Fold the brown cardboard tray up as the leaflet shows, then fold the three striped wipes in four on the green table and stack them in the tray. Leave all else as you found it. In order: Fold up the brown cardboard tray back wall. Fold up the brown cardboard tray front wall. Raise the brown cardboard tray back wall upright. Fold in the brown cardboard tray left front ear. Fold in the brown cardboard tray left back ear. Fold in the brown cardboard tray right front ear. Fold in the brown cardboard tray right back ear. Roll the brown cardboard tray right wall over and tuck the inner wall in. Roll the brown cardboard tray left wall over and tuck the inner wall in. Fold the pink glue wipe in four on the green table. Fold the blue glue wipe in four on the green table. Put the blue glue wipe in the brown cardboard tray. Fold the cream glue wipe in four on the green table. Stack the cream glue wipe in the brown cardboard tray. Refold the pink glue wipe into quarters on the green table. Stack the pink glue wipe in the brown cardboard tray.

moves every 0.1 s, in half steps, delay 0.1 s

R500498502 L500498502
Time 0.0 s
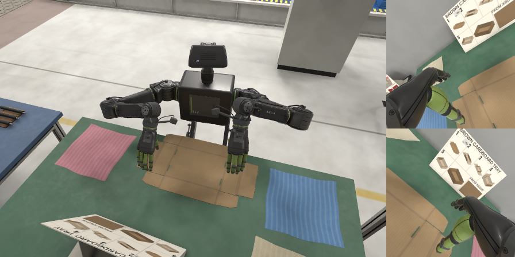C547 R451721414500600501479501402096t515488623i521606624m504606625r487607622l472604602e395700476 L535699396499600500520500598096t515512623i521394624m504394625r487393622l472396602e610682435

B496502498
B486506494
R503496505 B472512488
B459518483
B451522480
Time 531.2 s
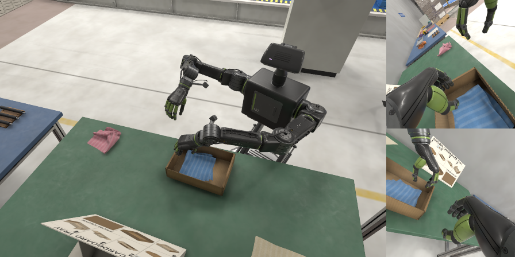C547 R477711473485597479447474419040t515519624i521574626m504574625r488575622l472577609e492699573 L490720424496600509594507468036t515479625i521428625m504427625r488427622l472425609e587691411

L504488501
hold
hold
hold
B500501501
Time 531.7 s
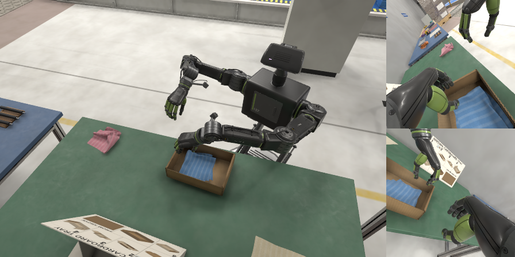C547 R477711473485597479447474419040t515519624i521574626m504574625r488575622l472577609e492699573 L490717424495600508595507469036t515479625i521428625m504427625r488427622l472425609e587689411

B499507509
B498518523
B497530540
B495540554
L510496494m500501500 B494547562
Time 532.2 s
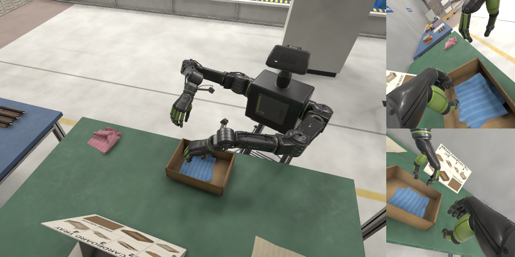C547 R487711456488597477455474415040t515519624i521574626m504574625r488575622l472577609e493699561 L505717409495600508597507478036t515479625i521428625m504427625r488427622l472425609e600689405

B494551566
B493552568
B493548564
L501498504500500500500 B495541554
L497498505 B496532542
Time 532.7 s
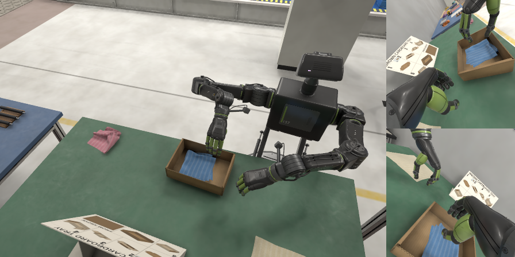C547 R528711414493597475477474406040t515519624i521574626m504574625r488575622l472577609e507699518 L556717372492599507600508502036t515479625i521428625m504428625r488427622l472425609e648689392

B498519527
B499507511
hold
hold
hold
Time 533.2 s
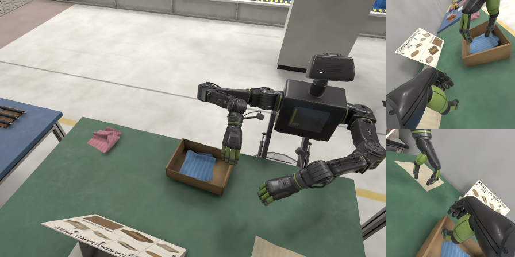C547 R539711405495597475483474405040t515519624i521574626m504574625r488575622l472577609e514700503 L570717365492600506599507508036t515479625i521428625m504428625r488427622l472425609e665689391

hold
hold
hold
hold
hold
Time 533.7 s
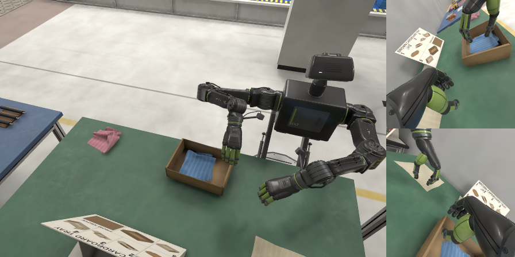C547 R540711405495597475483474405040t515519624i521574626m504574625r488575622l472577609e514699503 L571717365492600506599507508036t515479625i521428625m504428625r488427622l472425609e665689391

hold
R509500488502500500500t500499500i500501500m500501500r500501500l500501500 L514498493500494500500t500503500i500497500m500497500r500497500l500497500
R515502470504500499500 L528500484498488498500
R521504451506500499500 L543500470498482498500m500497500
R523506440508500500500 L551502464498478498500
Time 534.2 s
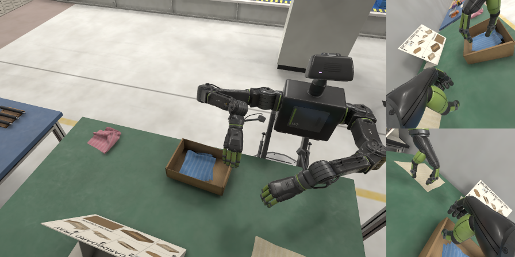C547 R541712401496597477483476404041t515519624i521575626m504575625r487575622l472577609e514698499 L574718363493600505599506514041t515481625i521425625m504425625r488425622l472423609e668689390

R526508434509500498500 L555502461499476496500
R526508436509500498500 L554502460499476496500
R526508438508500500500 L554500460497474495500e538486494
R526508436508500500500 L555500461497474495500e540482496
R526506436508500500500 L555500463499476496500
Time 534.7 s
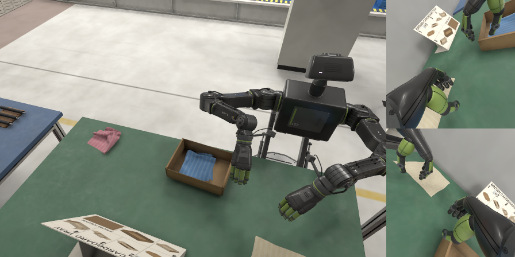C547 R547715383497599486483485403042t515519624i521575626m504575625r487576622l472577609e517694479 L588719351496600502593503537042t515482625i521425625m504425625r488424622l472423609e680687387

R524506436509500498500 L555502463499476496500
R524508436507502497500 L554504460497476495500
R524512438506502499500e534490438 L552504460497476495500
R523518440506502499500e538490437 L546508459499476496500
R521524439506504499500 L541514454503476497500
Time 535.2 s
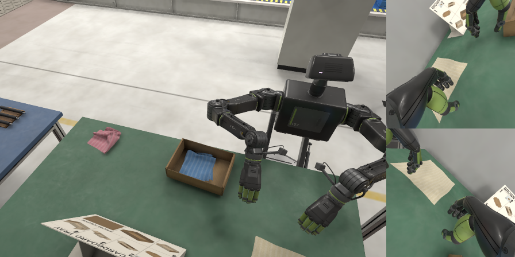C547 R553718365499600494482494402042t515519624i521575626m504575625r487576622l472577609e525692460 L602720340499600500582500557042t515482625i521425625m504425625r488424622l472423609e690685386

R521528439509504498500 L536522448503476495500
R519530441509504498500 L530528447503476495500
R519528441506504499500 L526528446503476497500e478510499
R520528443506504499500 L525526448503476497500e471510500
R520528443506504499500 L527524449503476497500e465514499
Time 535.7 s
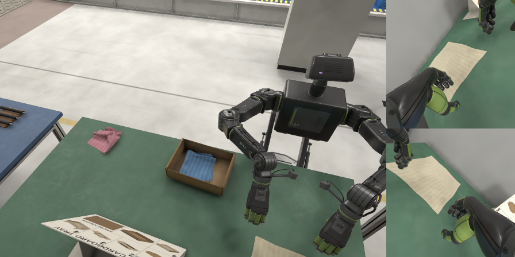C547 R558727348501600502478502403042t515519624i521575626m504575625r487576622l472577609e537692444 L611727325503600504567495574042t515482625i521425625m504425625r488424622l472423609e688687385

R519530441506506499500 L528528447505476497500
R519530441506506499500 L526530446505476497500
R518532447506504499500 L523532452503478497500
R512542462504502499500 L517540467501484496500
R509552479 L512548482500490498500
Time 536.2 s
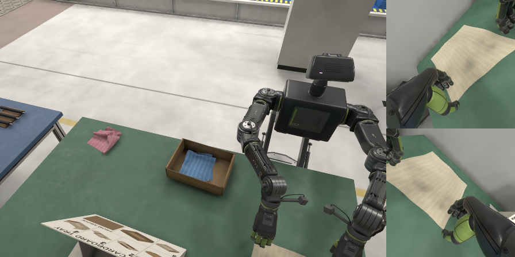C547 R563736333503599510474510404042t515519624i521575626m504575625r487576622l472577609e556695428 L618736311504599509549490587042t515482625i521425625m504425625r488424622l472423609e676693386

R504546491 L506544493
R503534497 L502532498498498500500
R502518500 L502516502
hold
hold
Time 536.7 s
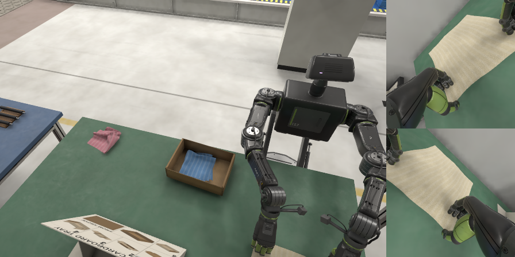C547 R564746330503599510474510404042t515519624i521575626m504575625r487576622l472577609e561701425 L618745309505599509546489588042t515482625i521425625m504425625r488424622l472423609e674698386

R499496504
hold
hold
R499498504 L501496506
R499498506
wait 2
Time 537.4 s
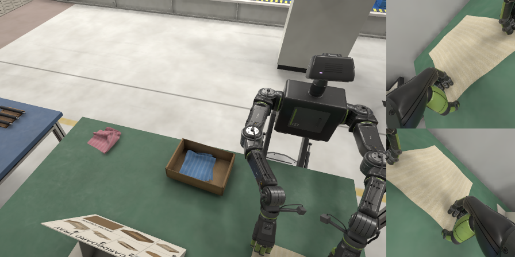C547 R563746331503599510474510404042t515519624i521575626m504575625r487576622l472577609e560701426 L618745309505599509546490588042t515482625i521425625m504425625r488424622l472423609e674698386

hold
R502500502 L503500505
R502504502 L503504505
R501508504 L501508504
R501508504 L501510504
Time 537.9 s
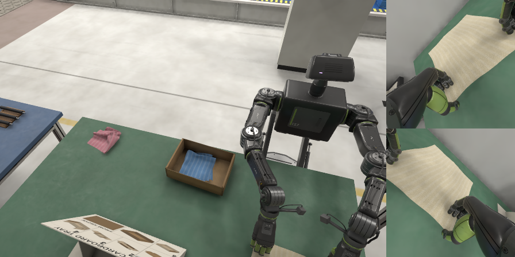C547 R563747331503599510474510404042t515519624i521575626m504575625r487576622l472577609e560701426 L619746309505599509546490588042t515482625i521425625m504425625r488424622l472423609e675698386

R499506504 L501506504
R500504502 L503504505
R502504502
hold
R501504504
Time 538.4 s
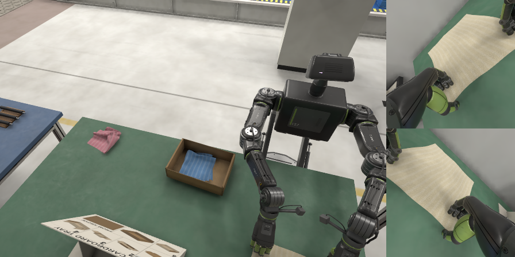C547 R563748331503600509474510404042t515519624i521575626m504575625r487576622l472577609e560703426 L618747309504600509546490588042t515482625i521425625m504425625r488424622l472423609e676699385

hold
hold
Ri500500499
R502504511 L504502511
R506502518 L508502520
R508502528 L512502531500498498500
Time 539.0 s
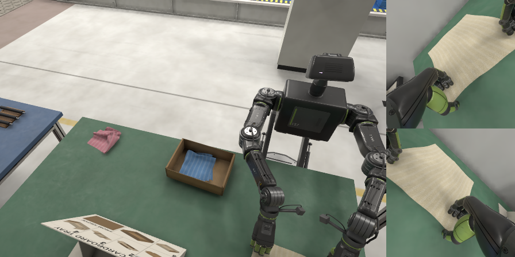C547 R563748331503600509474509404041t515519624i521575625m504575625r487576622l472577609e558703426 L619747310504600509546490588042t515482625i521425625m504425625r488424622l472423609e677699385

R513500535 L514500538
R512500539502498500500 L515500542
R512500539i500500501m501501501 L515498542502498500500
R512498537 L516498540
R512498537 L516498540
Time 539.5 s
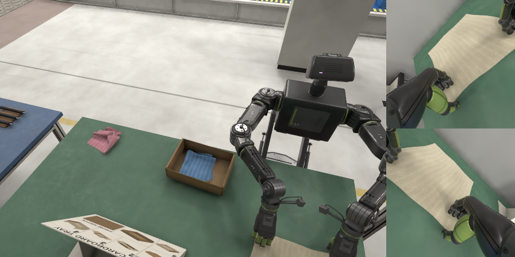C547 R566748340502600509475509404042t515519624i521575625m504575625r487576622l472577609e549703432 L622747319505600508545490589042t515482625i521424625m504425625r488424622l472423609e691695383

R512500537502498498500 L514498540
R512500537 L514498540i500501501
R512500537 L514498538500498498500
R512498537500498500500 L516498538i500501500
R512498537m499500500 L514498540502498500500
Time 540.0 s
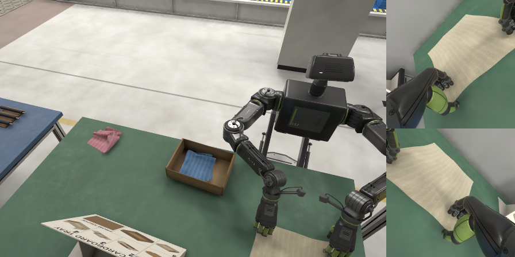C547 R570748349502599510476510404042t515519624i521575626m505576626r487576622l472577609e541703437 L626747329505600509544490589042t515482625i521424626m504425625r488424622l472423609e702693384

R512498537 L514498540
R515498536 L514498538
R513498535m500500499 L514498540500498500500
R513500535502498500500 L514500540
R512500537 L514500540
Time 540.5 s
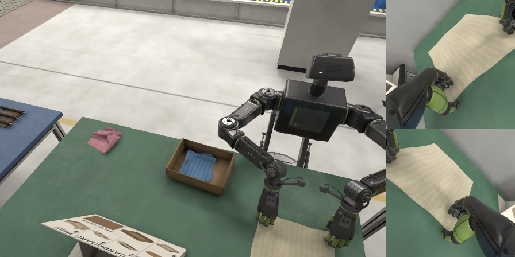C547 R573748359502600510476510403042t515519624i521575626m504576625r487576622l472577609e536703442 L630747339504599509542490590042t515482625i521425626m504425625r488424622l472423609e710691385

R512502537500498500500 L514500540i500499500
R513502535 L514502538500498498500
R513502535502498498500 L514500538
R513500535 L514500538
R512500537502498500500 L514500538i500501500
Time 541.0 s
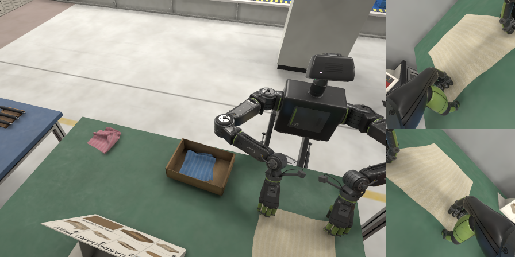C547 R577748368502600509478510403042t515519624i521576626m504576625r487576622l472577609e532704447 L633747349504600509541490591042t515482625i521424626m504425625r488424622l472423609e716690387

R513498535i500499499 L514498538502498500500
R510498529 L512498531
R508498520 L508498522
R504498511 L503498513
R501498504500498500500
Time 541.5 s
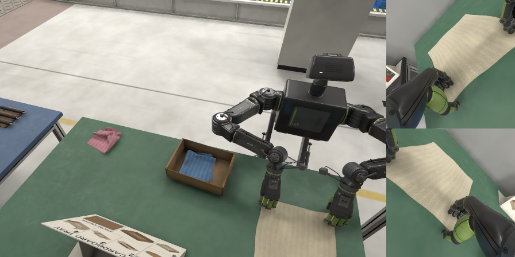C547 R580748376502599510479510403042t515519624i521575625m504576625r487576622l472577609e530704450 L636747358504599509540490591042t515482625i521425626m504425625r488424622l472423609e721690388

Ri500501501m500500501
hold
B499500500
R502498502 B492500500
L502498502 B480501501
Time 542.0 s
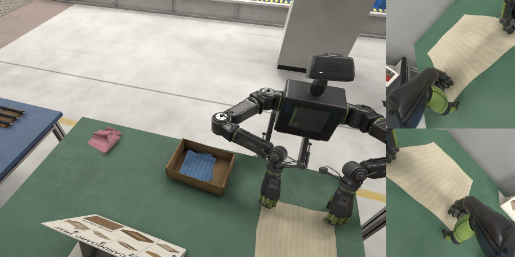C547 R580748377502599510480510403042t515519624i521575626m504576625r487576622l472577609e530704450 L637747358504599510540490591042t515482625i521425626m504425625r488424622l472423609e721690388

B466501502
B454501502
B445501502
B441501503
B440501503
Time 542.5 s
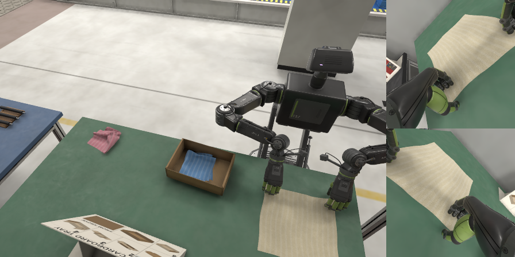C547 R588748395502599510480510402042t515519624i521576626m504576626r487576622l472577609e537704468 L644747377504599509540490591042t515482625i521425625m504425625r488424622l472423609e729690407

B443502502
B451502502
B462501502
B475500501
B489500500
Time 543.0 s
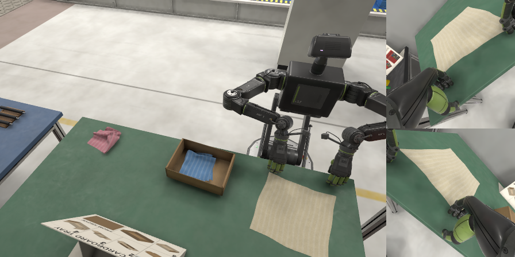C547 R599747421501600510481510402042t515519624i521576626m504576626r487576622l472577609e547704493 L656746404504599509539490592042t515482625i521425625m504425625r488424622l472423609e739690434

hold
hold
hold
hold
Li500498500
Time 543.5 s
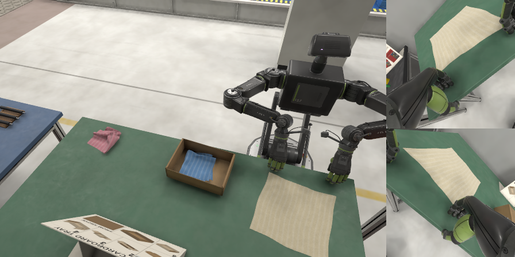C547 R599748423502599510481510402041t515519624i521574625m504575626r487576622l472577609e548704496 L656747405504599510539489591041t515482625i521426625m504425625r488424622l472423609e740690437

hold
hold
R500490498 L499488496500502500500
R499482496500502500500 L496478491500504500500
R496476489500504500500 L492474482500506500500
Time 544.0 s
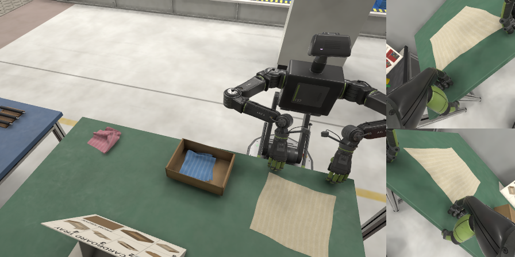C547 R599747423502599510481510402042t515519624i521575626m504575626r487576622l472577609e548704496 L656746405504599510539489591042t515482625i521424625m504425625r488424622l472423609e740690437

R493474484500506500500 L488476471500508500500
R491480476500508500500 L484484460500508500500
R490490471500508500500 L483492455498506500500
R488494469500508500500 L481496455498506500500
R488494469498508500500 L481496455500506500500
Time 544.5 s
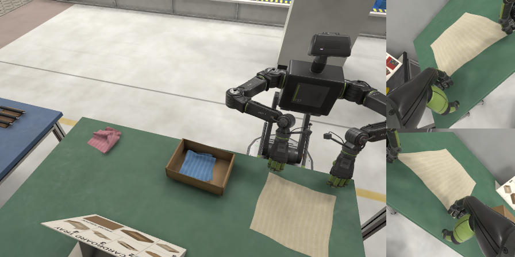C547 R597743417502599511475511404042t515519624i521575626m504575626r487576622l472577609e551701493 L653742396505599509545489589042t515482625i521424625m504425625r488424622l472423609e735689436

R489494467498508500500 L481496455500506502500
R488498469500508500500 L483498455500506502500e469502493
R490506471500506500500 L485504458498504500500
R489514475500504500500 L484510462498504500500
R491516484498504500500 L487516473
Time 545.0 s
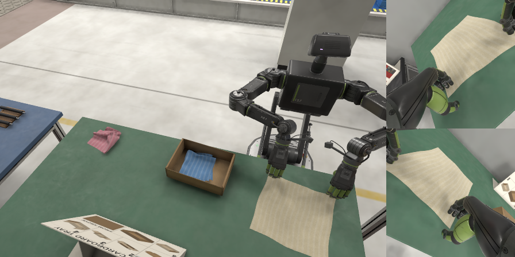C547 R594743408503599510469511406042t515519624i521575626m504575626r487576622l472577609e555702488 L648742384506599509550489586042t515482625i521424625m504425625r488424622l472423609e727691433

R496512491 L494514482500502502500
R499506496 L497506493
R500500500500500502500 L500500500
hold
hold
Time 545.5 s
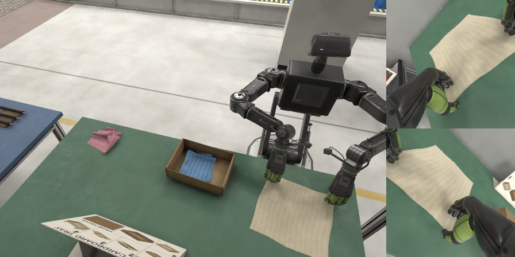C547 R592746405504599510467510406042t515519624i521575626m504575626r487576622l472577609e556703487 L646745379505599509551489585042t515482625i521424625m504425625r488424622l472423609e723694432

hold
hold
R502498500 L500498500
L498498500
hold
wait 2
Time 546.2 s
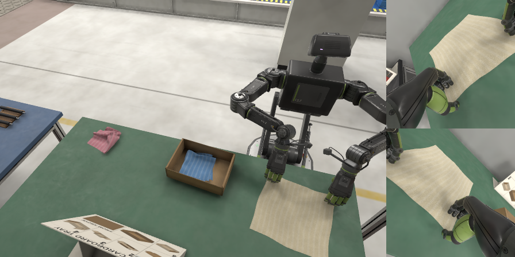C547 R593746405503599510467510406042t515519624i521575626m504575626r487576622l472577609e556703487 L645745379505599509551489585042t515482625i521424625m504425625r488424622l472423609e723694432

R500500502 L502500502
R500504502 L502504502
R500508502 L502508502
R502510502 L502508502
R502508502 L502506502
R502506502 L502506502
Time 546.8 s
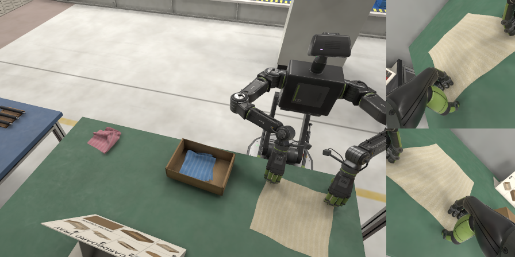C547 R592748405503599510467510406042t515519624i521575626m504575626r487576622l472577609e556704487 L645747379505599509551490585042t515482625i521424625m504425625r488424622l472423609e723695432

Li500501500
L502504502
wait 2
R501504504 L503502505500500498500
R502504509502498498500 L503502513
R503504515502496498500m500500499 L508502522500496498500
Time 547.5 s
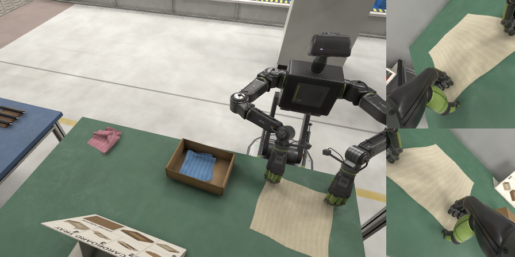C547 R593748405503600509467509406042t515519624i521576626m504575625r487576622l472577609e556705487 L645747379505600508552490585042t515482625i521425625m504425625r488424622l472423609e723695432

R504504521502496500500 L512502531500494498500
R505502526502494500500 L512500537502494498500
R505502526502494498500i500499499m500500501 L510500539502494500500i500500501
R505502526502494498500 L510500539500494500500
R505502526502494500500 L510500539500494498500
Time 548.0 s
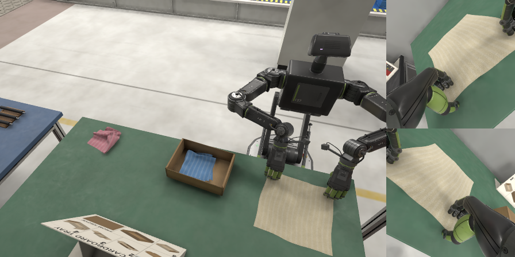C547 R594748411503600510472510405042t515519624i521575625m504575625r487576622l472577609e553705490 L648747388504600508547491588042t515482625i521425626m504425625r488424622l472423609e728693433

R505500526500494500500 L512500537502494498500
R503500525500494500500i500500501 L512500537502494498500
R503500523502494498500m500501500 L512500537502494498500
R505502524502494498500 L510500539500494498500i500501499
R504502521502494500500 L509498535500494500500
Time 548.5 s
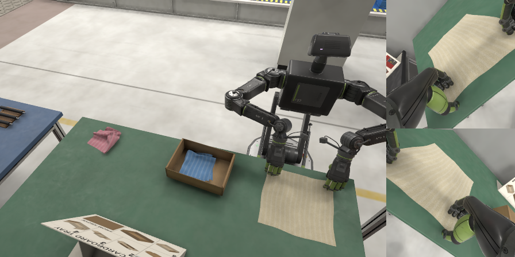C547 R595748417502599510477510403042t515519624i521575625m504575625r487576622l472577609e550705494 L651747397504599509542490590042t515482625i521424626m504425625r488424622l472423609e733692434

R502502519 L509498526
R502502517502496500500 L506498520500498500500
R504502517 L506498518i500499500
R507502524 L508500522
R510502531 L510502531
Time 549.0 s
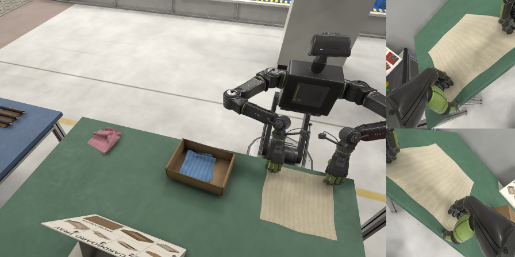C547 R596748421502599510481510402042t515519624i521575625m504576625r487576622l472577609e548706496 L652747403504600509540490591042t515482625i521425625m504425625r488424622l472423609e736692435

R511500535 L511502535
R510500537 L513502535
R509500533 L511500533
R509500524 L509500526502500498500
R505500515 L505500515
